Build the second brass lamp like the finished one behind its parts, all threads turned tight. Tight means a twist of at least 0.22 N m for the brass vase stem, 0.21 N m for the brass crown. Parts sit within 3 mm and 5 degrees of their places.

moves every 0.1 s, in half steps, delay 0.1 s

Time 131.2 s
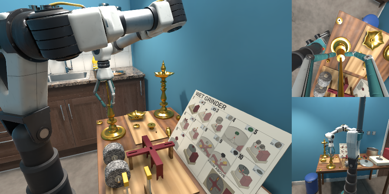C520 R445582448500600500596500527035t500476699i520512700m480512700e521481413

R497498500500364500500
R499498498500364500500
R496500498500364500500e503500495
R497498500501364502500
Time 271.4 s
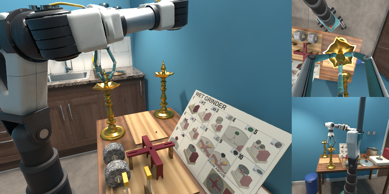C520 R445545448500600499515501599027t500480699i518510699m484510699e523479409

R496498498502638499500i489496497e503480488
R497498500500638500500
R497498500500638500500m509493497
R497498500500638500500e503484488
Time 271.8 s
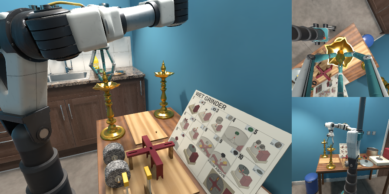C520 R445545448500600499581500559027t500480699i518509699m484510699e523476408

R497498500500638497500
R497498500499636498500i491495497
R497498500499636498500t500510498i489494497m511493496e503482488
R498498501500636500500t500508498i491495497m510494496
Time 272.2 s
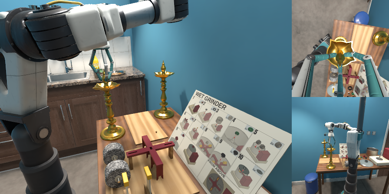C520 R445545448500600499599500484027t500480699i517510699m483509699e523473408

R497498500502638499500t500509498i490494497m511493496
R497498500502638499500t500511497i488493496m513492495e502480486
R497498500500638497500t500512496i487492495m515490494
R498498501499638498500
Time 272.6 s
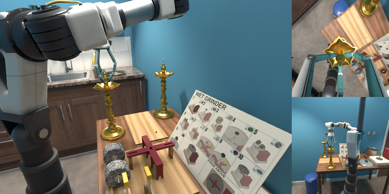C520 R445545448499600499558500418026t500480699i517510699m483509699e522470406

R500498500499638498500e500480487
R500498500500636500500t500511497
R499498498502636499500e499472483
R499498498500636497500
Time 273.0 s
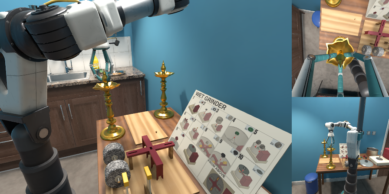C520 R445545448499600499482499402026t500481698i517510699m483510699e522466405

R499498498499638498500
R499498498499638498500
R499498498500638500500e494472487
R499498498500636497500
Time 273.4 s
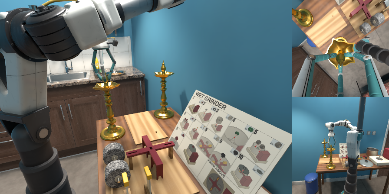C520 R445545448499600500418499443026t500481698i517510699m484510699e521462404

R499498498500636497500
R499498498499630498500
R499498498500594500500
hold
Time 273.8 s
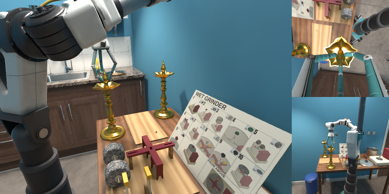C520 R445546448500600500402500518026t500481698i518510699m484510699e519457403

R498496497500518500500t500510497i485491495m513489495
Rt500508498i487493496m511490496
Rt500506499i490494497m508491497
Rt500506498
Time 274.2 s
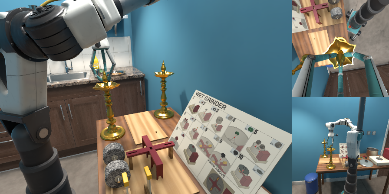C520 R445545448500600500408500540026t500481699i518510699m484510699e519456402

R499498498502496499500t500504499i495497499m505496499
R497498500502488499500t500501500i500499500m501500500
R497498500500462500500t500499500i501500500m500501500
R497498500500422500500t500498500i501500500m499501500e507516499
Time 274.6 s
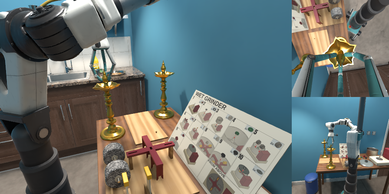C520 R445545448500600500407500538028t500480699i518511700m483510700e519456402

R497498500500390500500i502501499m499501499
R496498498500372500500t500498499m498501499
R496498498500366500500t500497500i503501500m497502500
R498498497500364500500t500497500m496502500e513528500
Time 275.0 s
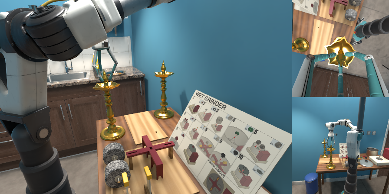C520 R445545448500600500401500486033t500478699i520512699m482511699e520459403

R497498500503364500500t500497501
R497498500503364500500i501501500m498501500
R496498498503364500500
R497498500500364500500e508524501
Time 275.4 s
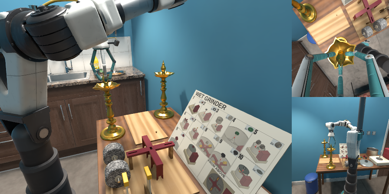C520 R445545448499600500440500420040t500474699i523513699m478513699e521463404

R497498500500364500500
R496498498502364499500
R496498498502364499500
R498498497503364500500e509528498
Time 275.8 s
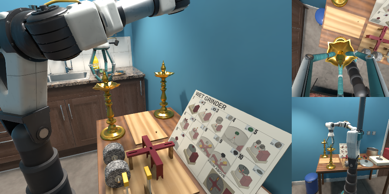C520 R445545448499600500515500401041t500474699i523513699m477514699e522467405

R497498500500364500500
R497498500500364500500e509522498
R497498500500364500500
R497498500500364500500
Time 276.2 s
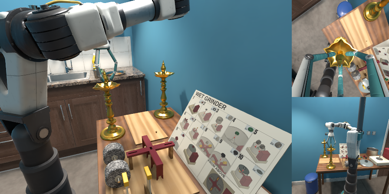C520 R445545448499600500580501441041t500474699i523513699m477514699e523471406

R496498498501364502500e506520498
R496498498501364502500
R496498498501364502500
R498498497502364499500
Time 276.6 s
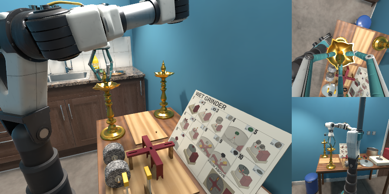C520 R445545448499600499599501515041t500474699i523513699m477514699e523475407

R497498500502364499500e506522501
R497498500502364499500
R496498498500364500500e503518500
R496498498500364500500
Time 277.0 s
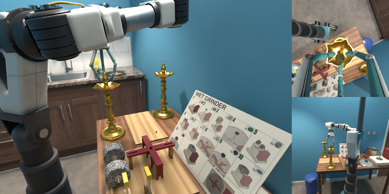C520 R445545448500600500559500581041t500474699i523513699m477514699e523478408

R497498500500364500500e506518498
R497498500500364500500
R497498500500374500500t500505500i496498500m503498500e506510495
R496500498500394500500
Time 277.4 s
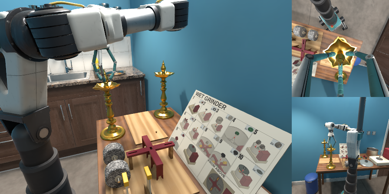C520 R445545448500600500484500599041t500474699i523513699m477514699e523481409

R498498497500424500500t500505500i496498500m503498500
R498498497500458500500t500505500i496498500m503498500
Rt500505500i496498500m503498500
R497498500t500499500i500499500m503498500
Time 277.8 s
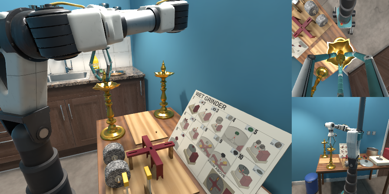C520 R445545448500600499438500579030t500480700i519511699m481511699e523482409

Rt500502499i499498499m500499500
Rt500507498i493495498m506497498
R497498500502504499500t500512496i486492495m511494496
R496498498502528499500t500515495i483490494m514492495
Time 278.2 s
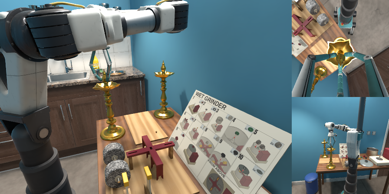C520 R445545448500600499437500578028t500480700i518511699m483510699e523482409

R497498500502556499500
R497498500500590500500t500513496
R496498501500612500500e503486490
R494498499499628498500
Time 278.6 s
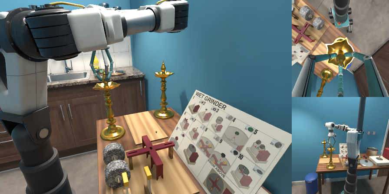C520 R445545448500600500459500591026t500482699i518510699m484510699e523482409

R494496499499634498500
R496496501499634498500
R496498501500634500500e506486488
R497498500502634499500
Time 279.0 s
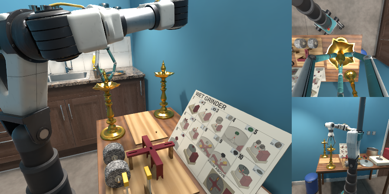C520 R445545448500600499532501595026t500481699i518510699m484510699e523479409

R497496500502636499500
R496496501500636497500e503480490
R496498501499636498500
R496498501499634498500
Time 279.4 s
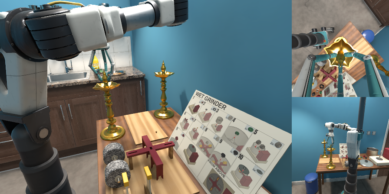C520 R445545448500600499589500545026t500481699i517510699m483510699e523476408

R497498500500634500500e503480485
R497498500502634499500i484491495m514491495
R497496500502636499500
R497498500499636498500
